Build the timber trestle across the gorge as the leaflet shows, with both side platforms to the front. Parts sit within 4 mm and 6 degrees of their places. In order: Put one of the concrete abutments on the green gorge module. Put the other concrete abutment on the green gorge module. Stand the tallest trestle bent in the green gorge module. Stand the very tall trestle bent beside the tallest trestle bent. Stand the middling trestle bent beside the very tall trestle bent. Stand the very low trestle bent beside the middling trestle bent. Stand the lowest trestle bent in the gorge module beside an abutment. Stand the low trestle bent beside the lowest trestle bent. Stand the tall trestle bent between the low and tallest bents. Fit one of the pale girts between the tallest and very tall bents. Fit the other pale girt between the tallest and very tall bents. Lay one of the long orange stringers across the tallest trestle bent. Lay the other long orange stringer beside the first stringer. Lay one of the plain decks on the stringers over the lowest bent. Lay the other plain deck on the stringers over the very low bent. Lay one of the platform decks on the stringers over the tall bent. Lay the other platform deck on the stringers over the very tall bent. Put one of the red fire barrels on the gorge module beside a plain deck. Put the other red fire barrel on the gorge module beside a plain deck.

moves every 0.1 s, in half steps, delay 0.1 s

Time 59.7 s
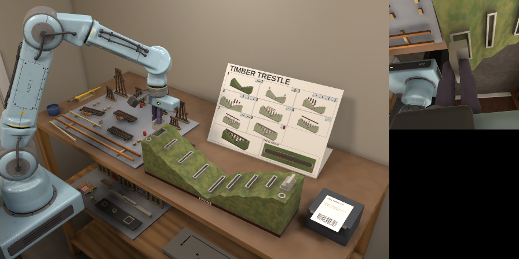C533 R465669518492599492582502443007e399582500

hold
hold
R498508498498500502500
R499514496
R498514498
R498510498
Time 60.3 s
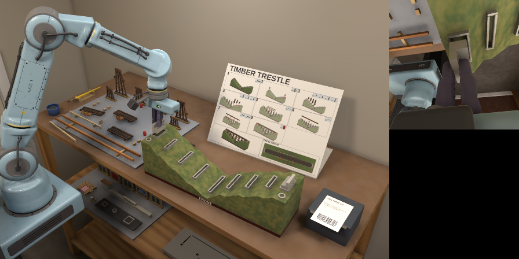C533 R465671517491599491582502442007e400583501

R500510500
R502510500
R500510500
R500510500
hold
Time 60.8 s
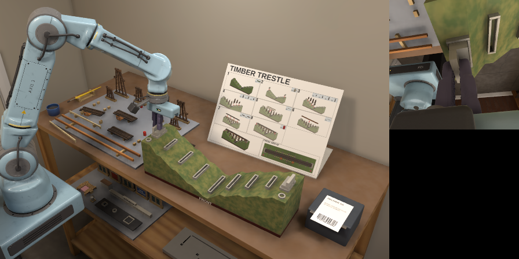C533 R465674517491599491582502442007e401583501

hold
R500502500500500500513
hold
R498502500
hold
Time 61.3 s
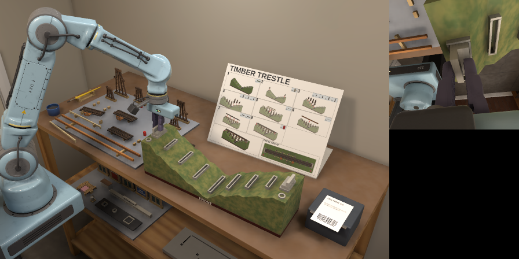C533 R465674517492599491582501442017e401583501

hold
hold
R497500504
R495496505
R495476503
R497456504500502500500
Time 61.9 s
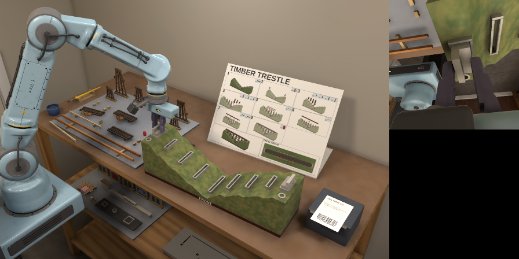C533 R464674517492599491582501442020e400583501

R493458515500506500500
R487472532500512500500
R476486560498522498500
R466496585499530496500
R459502600499536496500
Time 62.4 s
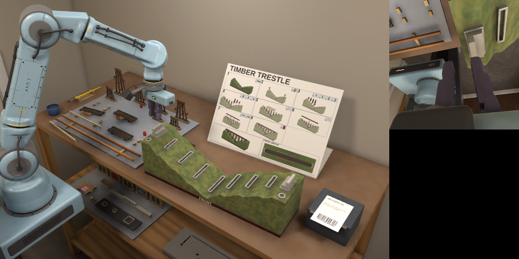C533 R461665525492599491575500434020e396581502

R459504602501538496500
R459504602501536496500
R459506602501536496500
R459506600501538496500
R457506601501538496500
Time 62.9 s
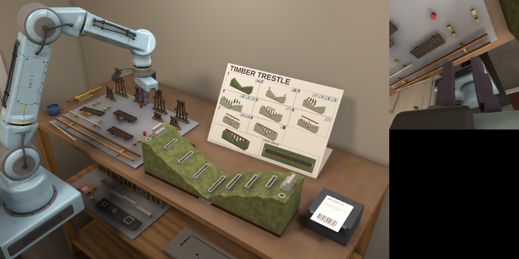C533 R450666552494600493549497413020e392583512

R459506602501538496500
R459506602501538496500
R459506600501538496500
R460506598503536496500
R459508600502536498500
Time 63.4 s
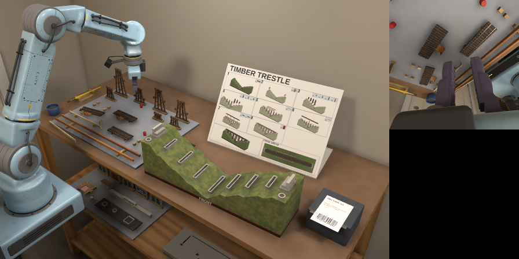C533 R438668580496600495515495401020e390587525

R459508600502538498500
R459508600501538496500
R460506598501536496500
R459506600502536498500
R461508600502536498500
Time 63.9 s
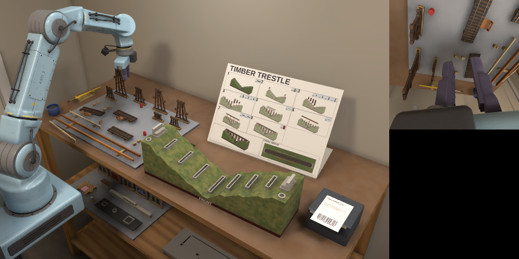C533 R427670607498600497480496402020e386596542

R459508600502536498500
R460508598502538498500
R463508592502536498500
R467508583502530498500
R475506564502522498500
